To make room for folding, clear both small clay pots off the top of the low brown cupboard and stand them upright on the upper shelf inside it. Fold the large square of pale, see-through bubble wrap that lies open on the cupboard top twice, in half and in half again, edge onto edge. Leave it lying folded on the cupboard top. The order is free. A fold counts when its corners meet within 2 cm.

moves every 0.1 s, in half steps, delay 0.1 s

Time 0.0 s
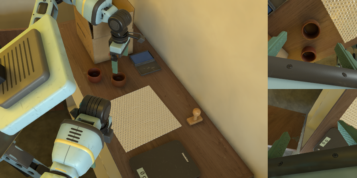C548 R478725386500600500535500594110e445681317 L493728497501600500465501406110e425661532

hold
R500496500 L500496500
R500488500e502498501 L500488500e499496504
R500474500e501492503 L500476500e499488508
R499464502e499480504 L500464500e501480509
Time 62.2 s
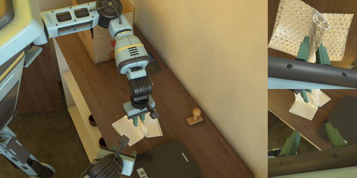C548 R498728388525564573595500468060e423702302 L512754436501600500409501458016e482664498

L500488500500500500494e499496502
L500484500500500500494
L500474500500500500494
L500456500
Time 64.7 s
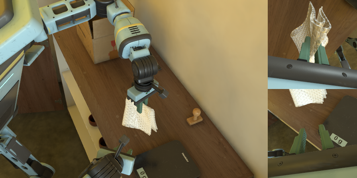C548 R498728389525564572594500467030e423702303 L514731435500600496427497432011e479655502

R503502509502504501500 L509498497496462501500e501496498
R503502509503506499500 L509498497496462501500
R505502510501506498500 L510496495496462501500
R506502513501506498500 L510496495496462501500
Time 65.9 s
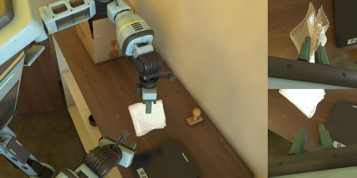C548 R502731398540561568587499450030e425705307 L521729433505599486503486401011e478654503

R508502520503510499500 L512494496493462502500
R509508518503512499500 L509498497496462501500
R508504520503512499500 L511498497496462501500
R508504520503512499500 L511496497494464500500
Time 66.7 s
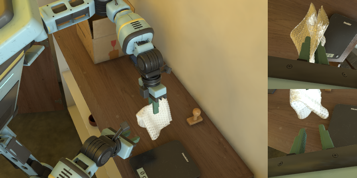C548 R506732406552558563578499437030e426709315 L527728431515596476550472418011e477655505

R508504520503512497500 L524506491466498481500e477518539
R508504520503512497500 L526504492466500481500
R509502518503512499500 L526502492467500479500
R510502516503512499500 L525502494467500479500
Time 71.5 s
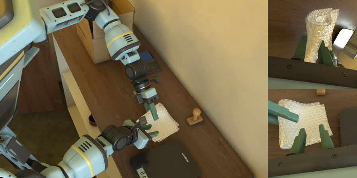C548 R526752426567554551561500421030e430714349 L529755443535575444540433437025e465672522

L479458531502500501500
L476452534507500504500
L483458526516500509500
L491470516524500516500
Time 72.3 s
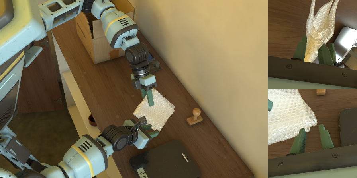C548 R526752426567554551561500421030e430714349 L523741451524589462548455425029e461666526

L497492495517524499500
L500500494511530493500
L498504493508534490500
L499500491508536488500
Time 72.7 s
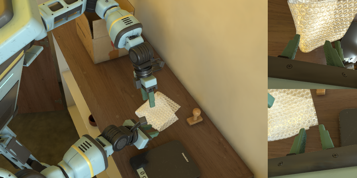C548 R526752426567554551561500421030e430713350 L522739451518594472535467412055e465663522

L499500491508536490500
L499502491508534490500
L499502491506534489500
L499500491506536489500
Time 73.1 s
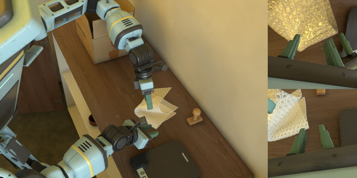C548 R526752426567554551561500421030e430713350 L522739449519594473508471405055e466663521

L499500491508534490500e506492494
Re501498496 L499500489508534488500
L499500489508534488500
L499500491508534490500
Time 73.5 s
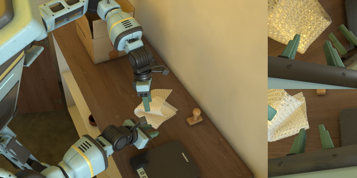C548 R526752426567554551561500421030e430714349 L522739447519594473480477405055e467662520

L498504493507536492500
L499500491506536489500
L499500491506534489500
L499500491508534490500
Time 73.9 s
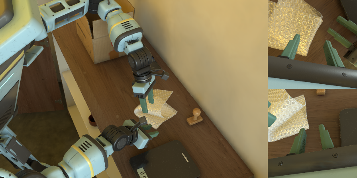C548 R526752426567554551561500421030e430713349 L522739445520594473455484412055e468662519

L501500492508534488500
L499500491508534490500
L498502493508532490500
L500502494505528491500
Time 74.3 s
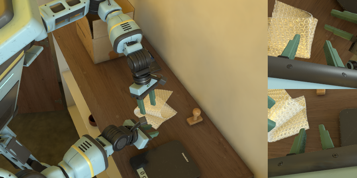C548 R526752426567554551561500421030e430713349 L521739443521594473433494426055e469662518

L500500494504522493500e504492495
L499500496503514497500
L501500498501506498500
hold
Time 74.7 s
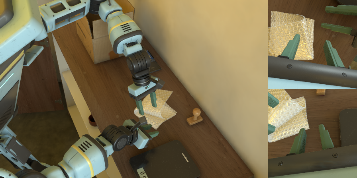C548 R526752426567554551561500421030e430713349 L521739442521594473421500439055e470661517

hold
R501498498 L500498500500500500460
R497486495 L504492506500498500460
R495472490 L511484512500496500467
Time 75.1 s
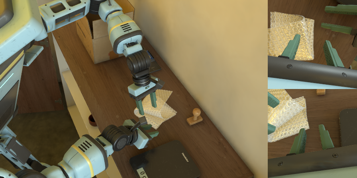C548 R526752426567554551561500421030e430713349 L521740442521594473421500439047e470661517

R497458484 L518480523500494500500
R502448480 L524482531500494500500
R506452483 L528490537500494500500
R504466489 L530498537500494500500
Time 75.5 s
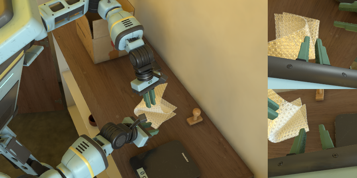C548 R526743423567554551561500421030e431712344 L525736446522594474423500436014e468661519

R502482494 L523502533
R501494498 L517500525500498500500
R500500500 L508500513
hold
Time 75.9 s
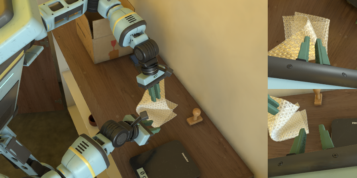C548 R526739421567554551561500421030e432711342 L530735453523594474425500434014e466662521

hold
hold
L498504493500504500486
L494508485500510500500
L490510478500514500500
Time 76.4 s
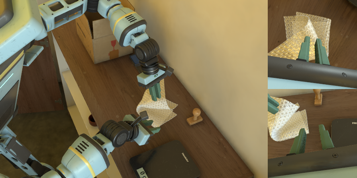C548 R526739421567554551561500421030e432711342 L530736453523594474424500435006e466662521

L489510475500516500500
L489512477500516500500
L489514477500516500500e510498489
L487518477500516500500e510498489
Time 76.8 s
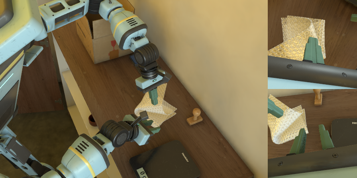C548 R526739421567554551561500421030e432711342 L528738449519594472418500443000e468663519

L486520479500516500500e510502489
L485524482500516500500
L484526484500516500500
L487530487500512500500
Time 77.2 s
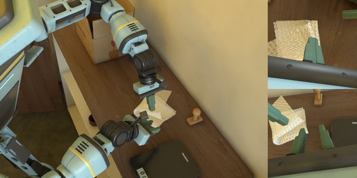C548 R526739421567554551561500421030e432711342 L525743444516594470411501454000e471663516

L492532491500508500500
L496532494500506500500
L499526497
L498516499500502500500
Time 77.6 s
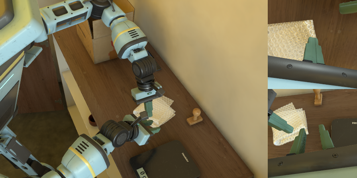C548 R526739421567554551561500421030e432711342 L523749442514594469408501461000e472666514

hold
hold
hold
L498502499500504500500
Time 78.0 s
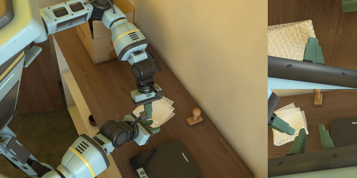C548 R526739421567554551561500421030e432711342 L523751441514594469408501461000e473666514

L497504497500506500500
L495504496500508500500
L495504496500508500500
L495508496500508500500
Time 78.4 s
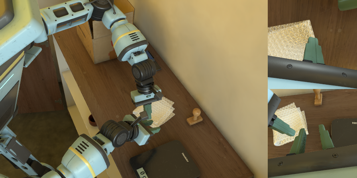C548 R526739421567554551561500421030e432711342 L522752441512594468406501466000e473667513

L495510496500508500500
L497512497
L498512499
L500508500
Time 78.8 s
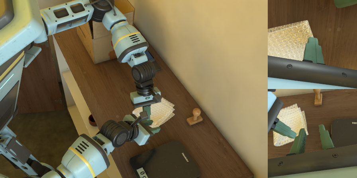C548 R526739421567554551561500421030e432711342 L521754440511594468405501470000e473668513

hold
hold
hold
L500504500
L500506500
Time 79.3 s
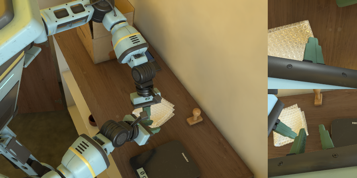C548 R526739421567554551561500421030e432711342 L521755440511594468405501470000e473668512

L505506497
L509502492
L512500489
L514500488e513496481
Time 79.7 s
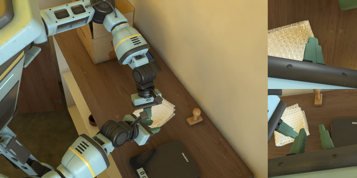C548 R526739421567554551561500421030e432711342 L522756439511594468405501470000e474669511

L514500488
L512500489
hold
hold
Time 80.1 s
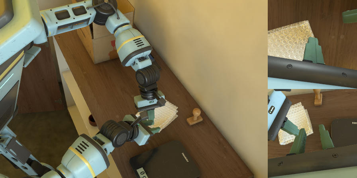C548 R526739421567554551561500421030e432711342 L525756437511594468405501470000e476668508

L500500500
hold
R500500500501500498528
R497504497500498500500 L500504500
R493512496499494502500 L501506498
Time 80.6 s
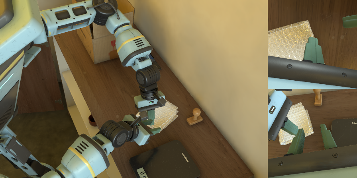C548 R526739421567553552561500421044e432711342 L525756437511594468405501470000e476668508

R487518494499488502500 L505504491
R484522492499486502500 L509502484
R486520491500488500500 L514502477
R489514494498490499500 L516502471
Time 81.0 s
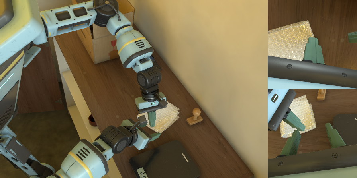C548 R523743419562554557567500426058e431711339 L527756435511594468405501470000e477669506

R494508498 L516502470
L516502471
L514502475
L511502480
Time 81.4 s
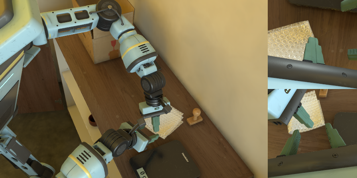C548 R522744419560555558570499428058e431711337 L530756428511594468405501470000e480670501

L506502487
hold
R500500500
hold
L502502501
R500498500 L502500501
R500496500e510508489 L502498501e502504507
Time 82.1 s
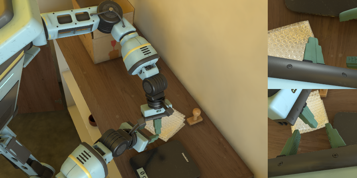C548 R522744419560555558570499428058e431711337 L531756426511594468405501470000e482670498

Re514520483 Le502512513
R501502498e513534485 L499502502e503520518
Re514532488 Le501520517
R500500500e512530489 L500500500e499520515
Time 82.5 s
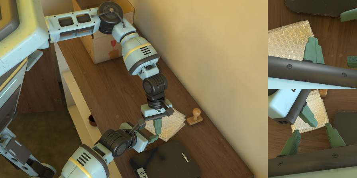C548 R522744419560555558570499428058e433715334 L531756426511594468405501470000e482673500

R502500501e511524493 L500500500e501518511
Re508518496 L500502500e499514508
R500502500
R500500500
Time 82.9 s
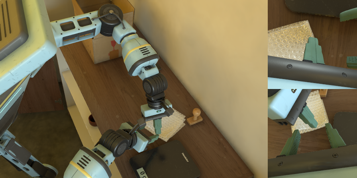C548 R522744419560555558570499428058e435721333 L531756426511594468405501470000e482677502

hold
hold
hold
R501502503500498500504 L499502502499500502500
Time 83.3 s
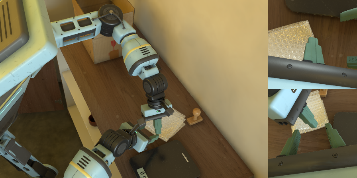C548 R522744419560555558570499428058e435721333 L531756426511594468405501470000e482677502

R509506511499498502500 L499502502498500506500
R520510521 L499502502496500511500
R528516530499498502500 L502502501494500517500
R533518534 L502502501493500521500
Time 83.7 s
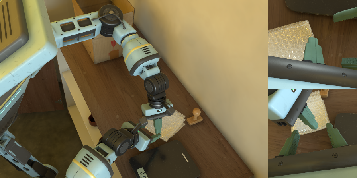C548 R525745421559555559570500429062e436720336 L531756426507594467405496470000e482677502

R531518533 L500502500494500519500
R527518528497500501500 L500502500495500515500
R519524519
R510528509500500500500
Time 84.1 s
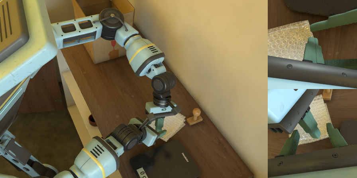C548 R531749428558556559571500430062e439716347 L531756427495592462406483470000e483680500

R503530503 L500502500
R501526498
R500516500
hold
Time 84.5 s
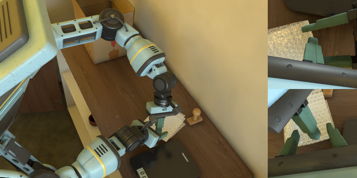C548 R532755429558556559571500430062e439716351 L531756426494592462406482470000e484680500

hold
hold
R500504500
R500508500
hold
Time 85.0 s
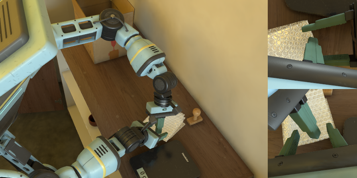C548 R532756429558556559571500430062e438717352 L531756426494592462406482470000e484680500

hold
hold
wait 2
L502488507
L502470513500500500540
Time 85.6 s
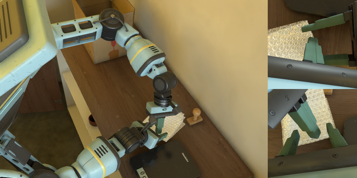C548 R532756429558556559571500430062e438717352 L531756426494592462406482470000e484680500

L505446523500498500540
L505434529501494498540e487468525
L505450535504484495540
L501476536506472494500
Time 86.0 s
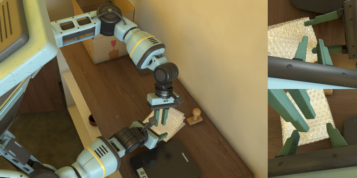C548 R532756429558556559571500430062e438717352 L532746431495592462407482468029e481676504

L501490536507466492500
L501496536508466490500
R501504498 L500498534508466490500
L500498534506464489500
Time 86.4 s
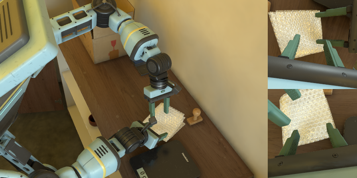C548 R532756429558556559571500430062e438717352 L532742439509594467416490447055e476673512

L498506537508464490500
L497518535508468490500
L494546525504478493500e493506508
L491568516
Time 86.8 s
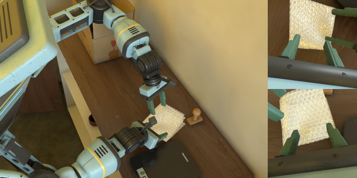C548 R532756429558556559571500430062e438717352 L532743446524594476431499427055e471672517

L493564508
L497546503
L500522500
hold
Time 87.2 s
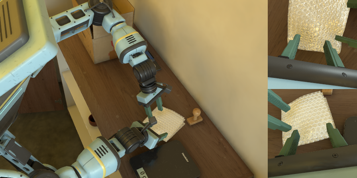C548 R532756429558556559571500430062e438717352 L531756449526594478434500424054e472675517

hold
hold
L500490500
L502472501
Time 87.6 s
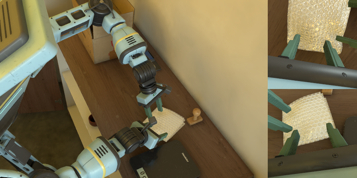C548 R532756429558556559571500430062e438717352 L531756449526594478434500425055e472676517

L506446500
L513428500499496497505
L544434495496488492500e504478495
L576454493492480487500e514482482
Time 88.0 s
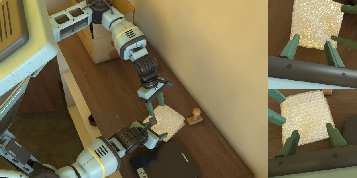C548 R532756429558556559571500430062e438717352 L532746449527594478435501424060e470673519

L596472489489476484500e525490470
L600482491489474482500
L593486493489474482500
L583488491491476482500
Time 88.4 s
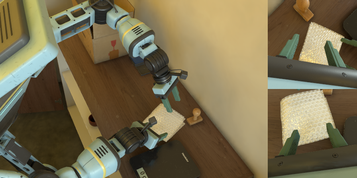C548 R532756429558556559571500430062e438717351 L550738447541588477449501414060e475671513

L563492493494482487500
R500504500 L542494495495488490500
L521498501
L506500500
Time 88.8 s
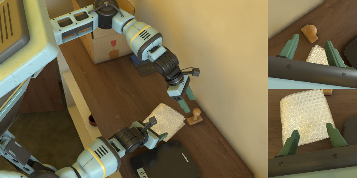C548 R532756429558556559571500430062e438717351 L564736446552583479461501408060e479672507

hold
hold
R500498500
R500492500
R501488498
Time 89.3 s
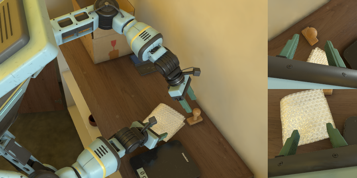C548 R532756429558556559571500430062e438717351 L565736446553582479462501408060e479672507

R501486498
R500490500500502500500
R498494499500506500500
R497500497500508500500
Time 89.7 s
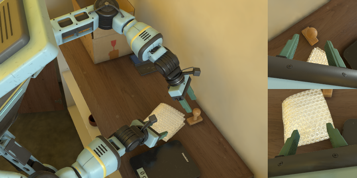C548 R532753429558556559571500429062e439717350 L565736446553582479462501408060e479672507

R497502497500506500500
R496508499500504500500
R497512501
R500516500
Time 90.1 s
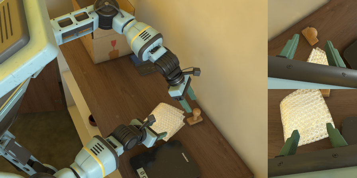C548 R531754429561556556568500426062e438718349 L565736446553582479462501408060e479672507

R500514500
hold
R500504500
hold
